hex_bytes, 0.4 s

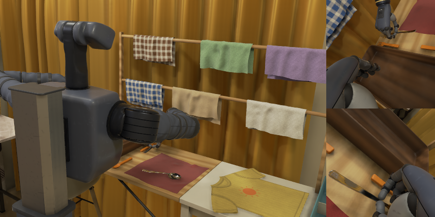R -32 656 1520, 0 100 0, -87 0 48, 0, tips 18 36 106, 19 53 107, 7 44 64, -10 42 58, -21 41 52. L -323 508 1500, 0 100 0, -93 0 -36, 96, tips 15 12 123, 21 -106 124, 4 -106 125, -13 -107 122, -28 -104 102. Base. Camera 680, 1 28 96, 100 -4 0

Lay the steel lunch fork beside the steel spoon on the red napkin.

8067FD754800800800FFF800800800800800800800800800800800800800800800800800800800800800000800800800800800800800800800800800800800800800800800800
